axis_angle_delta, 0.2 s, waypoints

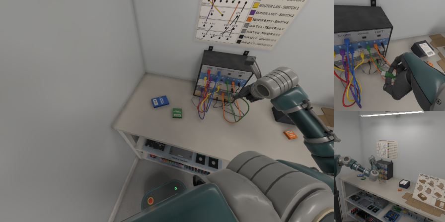R 343 -482 212, 34 19 -92, 18 -97 -14, 3, tips 18 34 106, 19 58 108, 6 45 62, -10 43 56, -22 42 51. Base. Camera 118 -33 633, 54 -21 -82, -37 -93 0

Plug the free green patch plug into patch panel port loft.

position: 1.5 -1.8 0.2; rotation: -0.21 -0.13 -0.97 17.8; gripper: 0.0; thumb: 0.0 0.7 -0.4; index: 0.1 -0.9 -0.5; middle: 0.0 -0.1 0.1; ring: 0.0 0.0 0.0; little: 0.1 -0.1 0.1
base: 0.0 0.0 0.1
